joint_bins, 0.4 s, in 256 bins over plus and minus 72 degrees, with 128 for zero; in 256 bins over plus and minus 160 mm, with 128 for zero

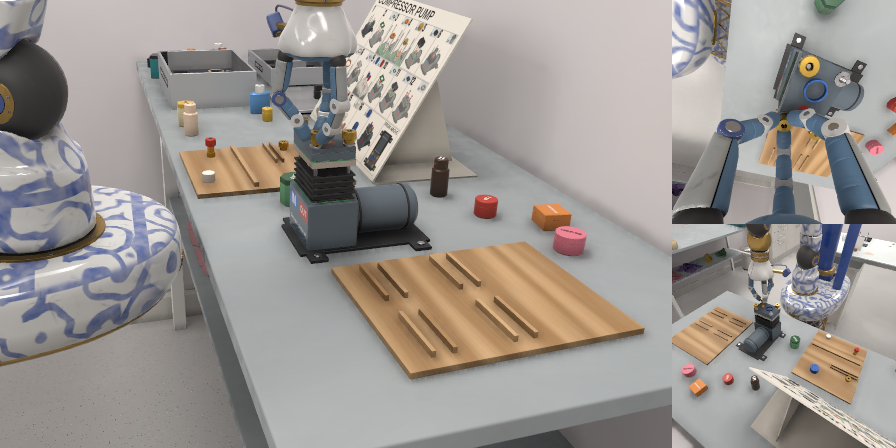R joints 18 1 15 121 -1 58 7, 398 -18 165, 0 -1 -100, 99 -16 0, 11, tips 0 -13 147, 13 5 146, -12 6 146. Torso joints 542. Base. Camera 167 -825 406, 28 87 -40, 96 -29 3

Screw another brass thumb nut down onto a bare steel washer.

126 127 126 129 128 128 218 0 128 128 128 128 129 128 128 128 128 128 128 128 128
